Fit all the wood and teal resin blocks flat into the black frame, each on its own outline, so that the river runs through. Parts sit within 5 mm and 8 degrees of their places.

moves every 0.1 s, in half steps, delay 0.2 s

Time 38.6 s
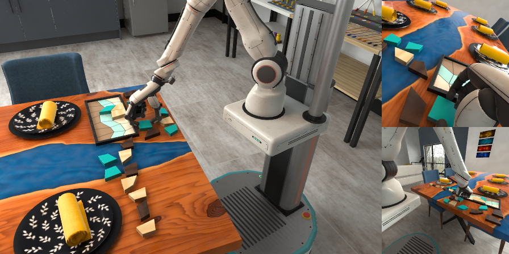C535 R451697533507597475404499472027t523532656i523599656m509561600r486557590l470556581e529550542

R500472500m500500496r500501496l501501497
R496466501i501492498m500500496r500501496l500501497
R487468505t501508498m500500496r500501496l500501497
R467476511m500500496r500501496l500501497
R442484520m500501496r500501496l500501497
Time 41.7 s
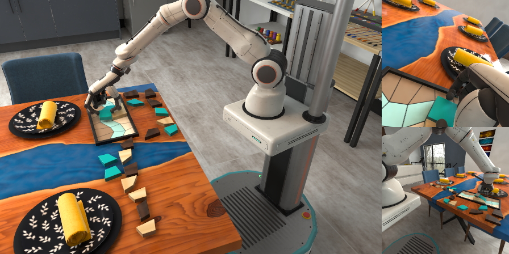C535 R405695550507597475404499473029t523532656i523599657m509564589r486561580l469560572e508572550

hold
Rt500507498i501494498
Rt500503499i500498499
Rt500500501i500501500
R502490498t498499501
R502480498500498500500i500501500
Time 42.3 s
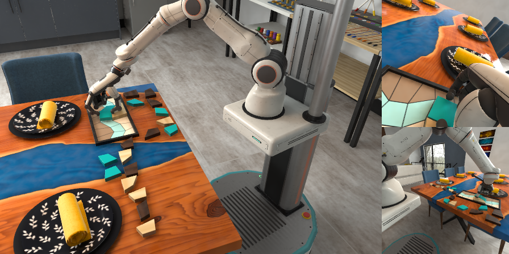C535 R405695550506597475404499473029t523532656i523599657m509564589r486561580l469560572e508572550

R511478496500492500500t500499501i500503501m500499504r500499502l500499502
R524482493500482500500t502500499i500502501m500499508r500500505l501496504
R546490486500468498500i500501500m500499508r500499506l500498506
R564492480500454498500m500500509r501495507l502497505
R584494472502440498500t500500499m500499508r500496506l501499507
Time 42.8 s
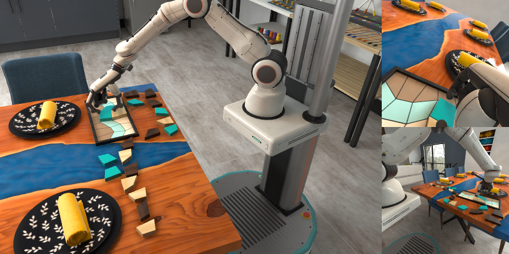C535 R410691549510597477408500460030t523531656i523602658m509563596r486561584l469556576e510570550

R595496468502434498500m500499507r500498506l501499506
R600500465500430498500r499501505l500501504
R602500466500426498500r500500503l500500502
R602500466501424496500m500500501r500500502
R604500464501424496500
